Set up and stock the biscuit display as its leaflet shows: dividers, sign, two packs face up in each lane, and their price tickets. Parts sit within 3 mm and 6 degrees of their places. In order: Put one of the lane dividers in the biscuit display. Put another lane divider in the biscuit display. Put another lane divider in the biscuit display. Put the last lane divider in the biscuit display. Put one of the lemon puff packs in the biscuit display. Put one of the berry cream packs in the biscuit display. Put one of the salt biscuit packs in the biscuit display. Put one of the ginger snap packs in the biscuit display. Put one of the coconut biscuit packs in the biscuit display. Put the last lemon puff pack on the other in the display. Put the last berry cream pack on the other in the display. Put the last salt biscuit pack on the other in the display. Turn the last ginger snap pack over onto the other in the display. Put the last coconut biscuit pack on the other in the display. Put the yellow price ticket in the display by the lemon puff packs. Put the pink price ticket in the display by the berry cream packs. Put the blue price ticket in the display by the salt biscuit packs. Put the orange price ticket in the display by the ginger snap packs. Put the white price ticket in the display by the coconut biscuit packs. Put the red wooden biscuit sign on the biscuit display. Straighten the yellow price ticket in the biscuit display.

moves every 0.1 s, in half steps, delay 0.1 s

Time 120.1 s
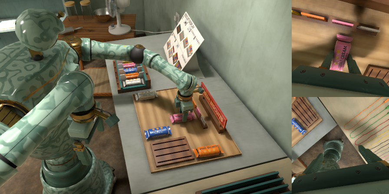C541 R459634351499600501481500402110e413596297 L541704443500600501517501401041e488641491

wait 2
L497468500
L498436503
L496412509
L489402522
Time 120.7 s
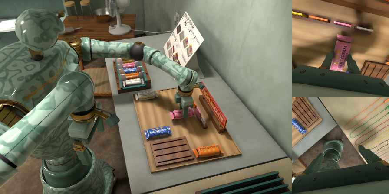C541 R459634351499600501481500402110e413596297 L541695444500600501517501401041e488637493

L477416550
L467442578
L459468594
L455488601
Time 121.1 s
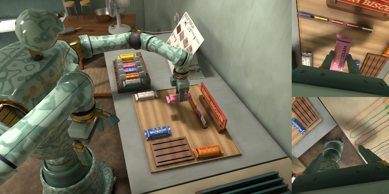C541 R459634351499600501481501402110e413596297 L536679456501600501517501401041e487628506

L455496604
L455498604499498502500
L452500604
L452500604
